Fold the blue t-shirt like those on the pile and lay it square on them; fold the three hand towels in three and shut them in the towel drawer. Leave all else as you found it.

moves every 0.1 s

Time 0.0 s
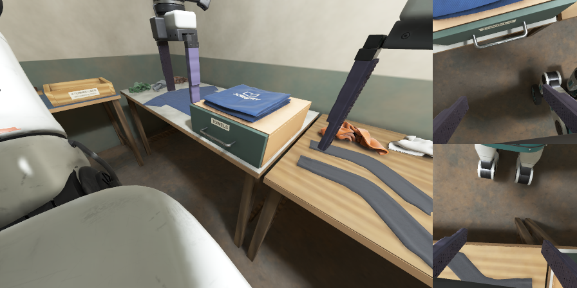C536 R555536278500600500436500577128e574483207 L478535353500600500564500423128e422486306 E550536

hold
E510499
E535495
E566490
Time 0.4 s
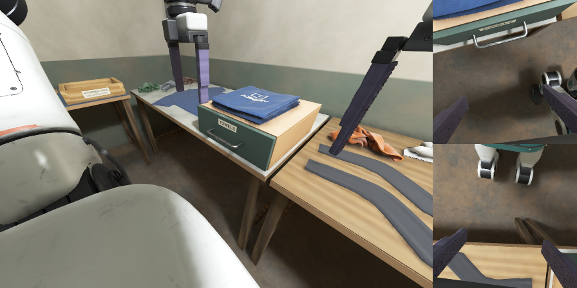C535 R559536274500600500443500582128e572483201 L488535354500600500558500418128e429486312 E555535

E590487
E596486
E581489
E551493
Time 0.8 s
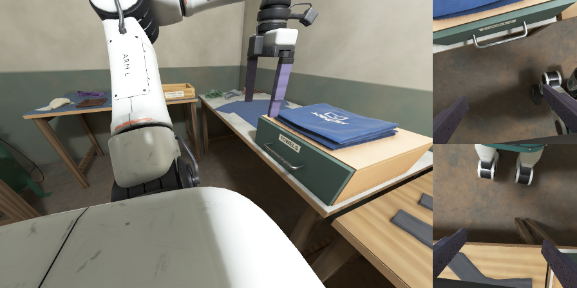C532 R574538248500600500478500598128e558484176 L538537350500600500523500403128e467488333 E577532

hold
hold
hold
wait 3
E497501
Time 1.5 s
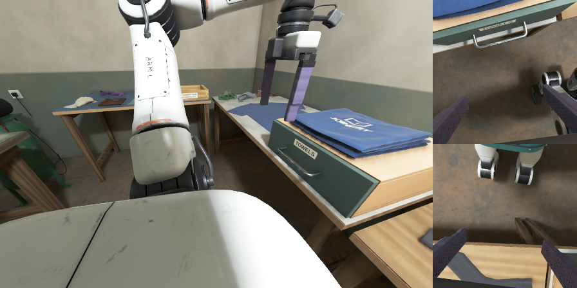C532 R575538244500600500483500599128e556484173 L544537348500600500517500402128e473488334 E580532

E483508
E458519
E427534
E396548
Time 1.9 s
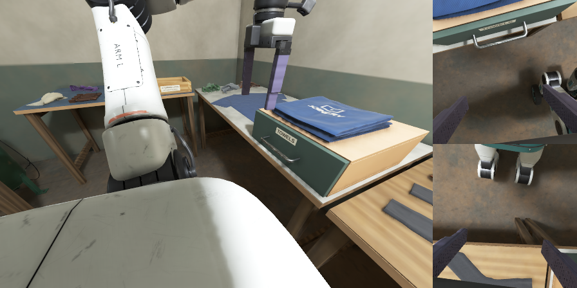C536 R571536256500600500468500595128e563483182 L525535353500600500532500405128e456486329 E571536

E371560
E355568
E348571
E350570
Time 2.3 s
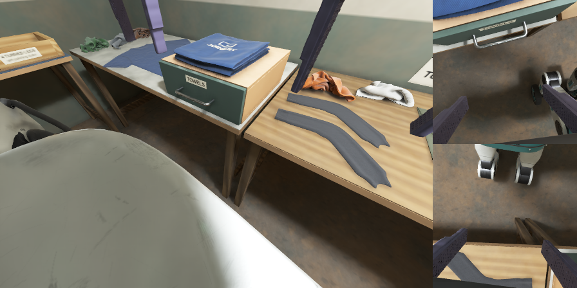C552 R541529292500600500420500560128e576476227 L448528346500600500580500440128e405480287 E537552

E362564
E383554
E412541
E446525
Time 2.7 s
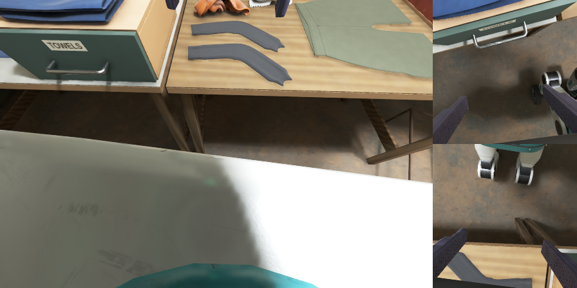C565 R505524306500600500401500514128e567471267 L397523309500600500599500487128e388475236 E508565

hold
hold
hold
hold
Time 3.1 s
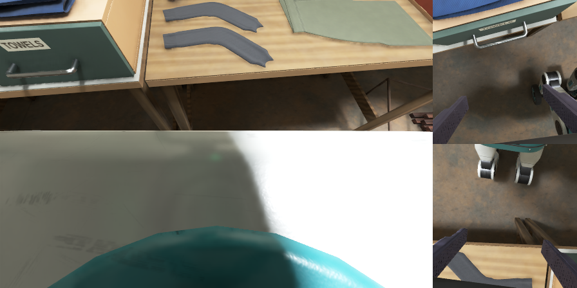C569 R495523307500600500400500500128e562470276 L388522295500600500600500500128e388473222 E500569

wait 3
E500486
E500460
E500432
E500418
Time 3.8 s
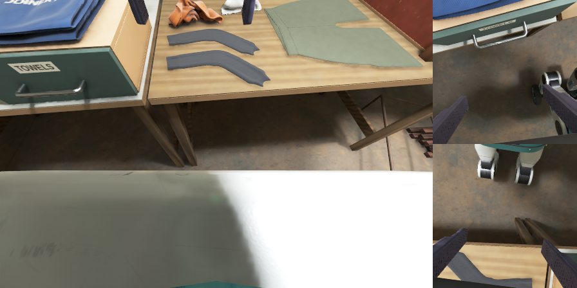C561 R495526305500600500400500500128e562472274 L388525293500600500600500500128e388476220 E500561

E500427
E500453
hold
hold
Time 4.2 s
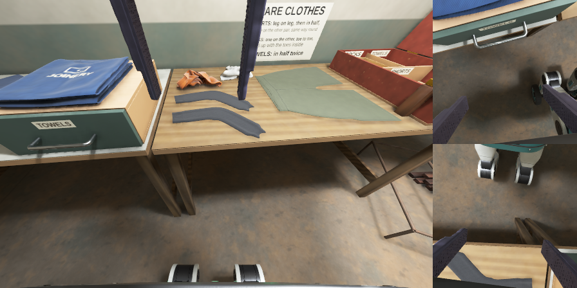C546 R495532301500600500400500500128e562478270 L388530289500600500600500500128e388482216 E500546

hold
hold
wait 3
R500497500e500497500 L500497500e500497500
R500491500e500491500 L500491500e500491500
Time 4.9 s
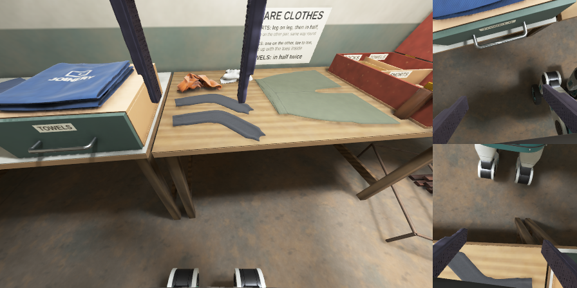C546 R495532301500600500400500500128e562479270 L388531289500600500600500500128e388482216 E500546

R500485500e500485500 L500485500e500485500
R500481500e500481500 L500481500e500481500
R500477500e499479500 L500477500e501479500
R500474500e499479499 L500474500e501478501
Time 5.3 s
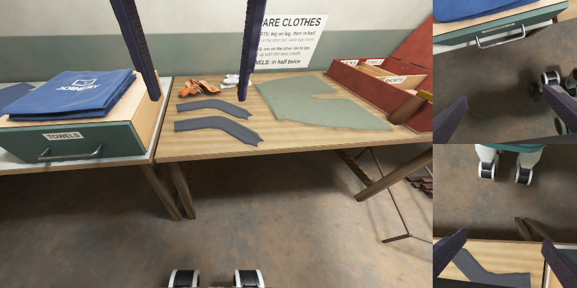C546 R495530301500600500400500500128e562479270 L388529289500600500600500500128e389483216 E500546

R500477500e499479500 L500477500e501479501
R500479500e500480500 L500479500e500479500
R500479500e500480500 L500480500e500480500
R500481500e500480500 L500481500e500480500
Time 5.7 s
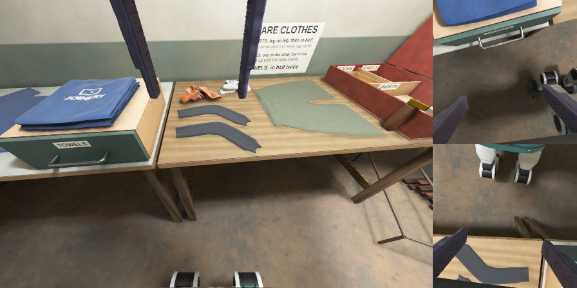C546 R495530301500600500400500500128e561479270 L388529289500600500600500500128e389482217 E500546

R500481500e500480500 L500480500e500480500
R500481500e501480500 L500481500e500480500
R500480500e500480500 L500481500e500480500
R500480500e500480500 L500480500e500480500
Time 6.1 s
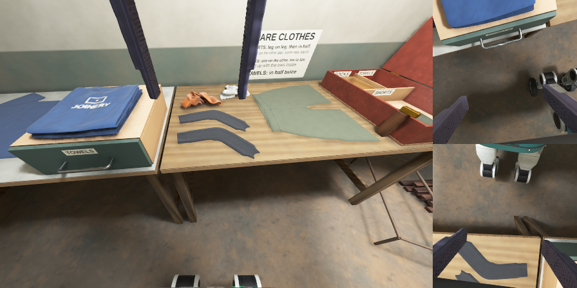C546 R495530301500600500400500500128e561479270 L388529289500600500600500500128e389482217 E500546

R500480500e500480500 L500480500e500480500
R500481500e500480500 L500481500e499480500
R500481500e500480500 L500480500e499480500
R500480500e501480500 L500480500e500480500
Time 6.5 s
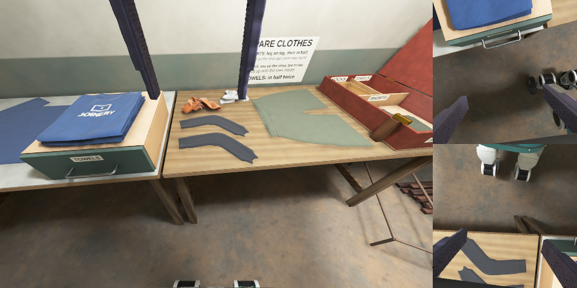C546 R495530301500600500400500500128e561479270 L388529289500600500600500500128e389483217 E500546

R500479500e500480500 L500480500e500480500
R500480500e500480500 L500480500e500480500
R500483500e501480500 L500482500e499481500
R500487500e502481501 L500487500e498482499
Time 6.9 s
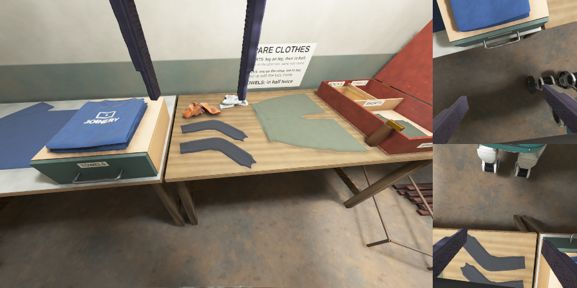C546 R495531301500600500400500500128e561479270 L388530289500600500600500500128e389483217 E500546

R500493500e502488501 L500493500e499489499
R500498500
hold
hold
hold
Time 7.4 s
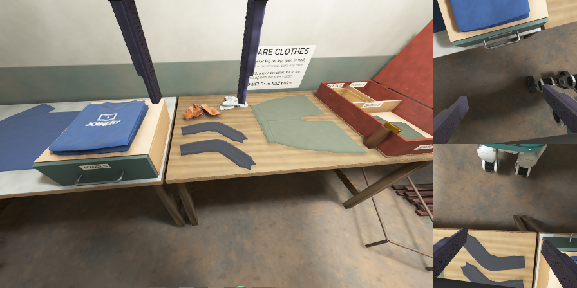C546 R495532301500600500400500500128e562478270 L388531289500600500600500500128e388482216 E500546

hold
B500500501
B500500505
B500500511
B500500518
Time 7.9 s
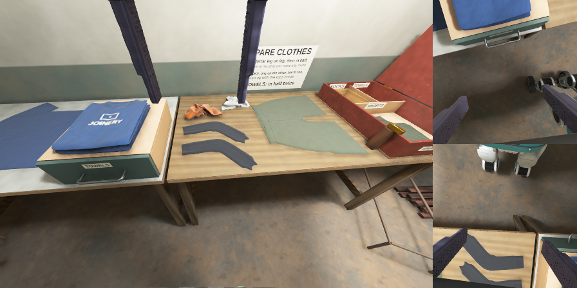C546 R495532301500600500400500500128e562478270 L388531289500600500600500500128e388482216 E500546

B500500524
B500500530
B500500537
R499500500 L499500499 B500500543
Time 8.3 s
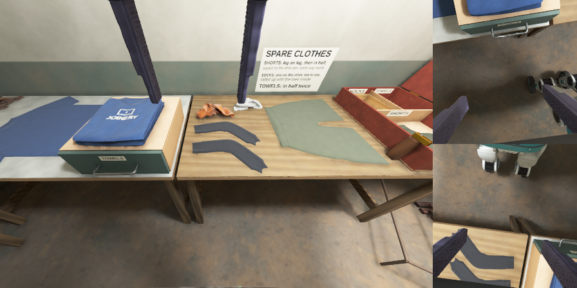C546 R495532301500600500400500500128e562478270 L388531289500600500600500500128e388482216 E500546

B500500548
B500500553
B500500558
B500500562
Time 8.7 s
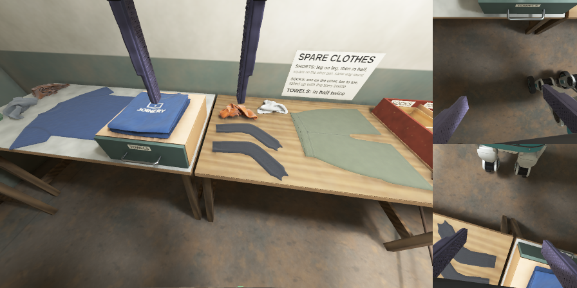C546 R495532301500600500400500500128e562478270 L388531289500600500600500500128e388482216 E500546

B500500566
B500500570
B500500574
B500500577
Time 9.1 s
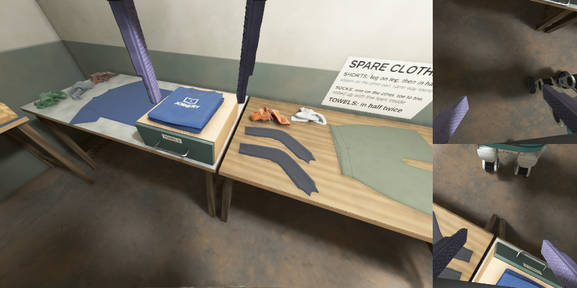C546 R495532301500600500400500500128e562478270 L388531289500600500600500500128e388482216 E500546

L499500499 B500500579
B500500580
B500500581
B500500582
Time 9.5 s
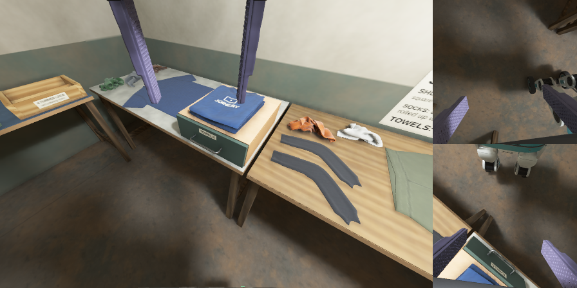C546 R495532301500600500400500500128e562478270 L387531289500600500600500500128e388482216 E500546

B500500582
B500500582
B500500581
B500500580
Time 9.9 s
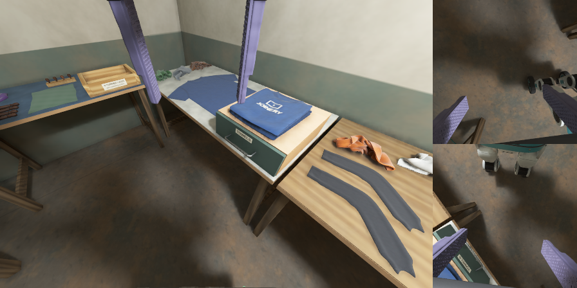C546 R495532301500600500400500500128e562478270 L387531289500600500600500500128e388482216 E500546

B500500578
B500500576
L501499500 B500500573
B500500569
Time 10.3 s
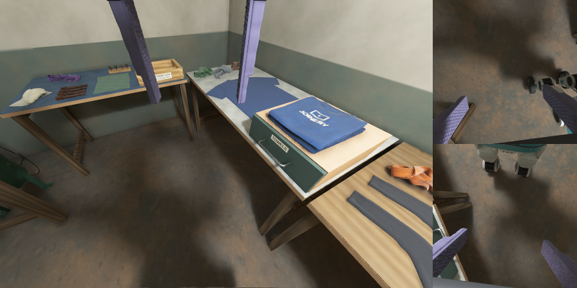C546 R495532301500600500400500500128e562478270 L388531289500600500600500500128e388482216 E500546

B500500565
B500500561
B500500557
B500500552
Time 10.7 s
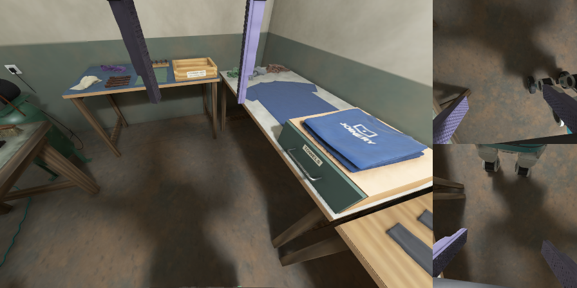C546 R495532301500600500400500500128e562478270 L388531289500600501600500500128e388482216 E500546

B500500547
B500500541
L500500501 B500500535
B500500529
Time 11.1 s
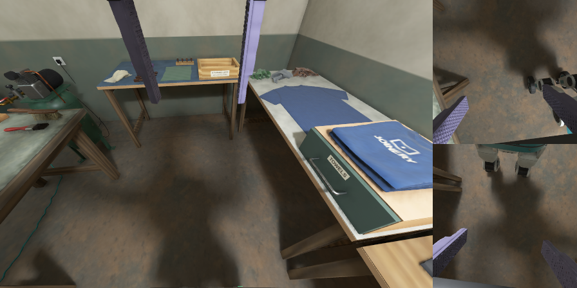C546 R495532301500600500400500500128e562478270 L388531289500600500600500500128e388482216 E500546

L501500501 B500500522
B500500516
R501500500 B500500510
hold
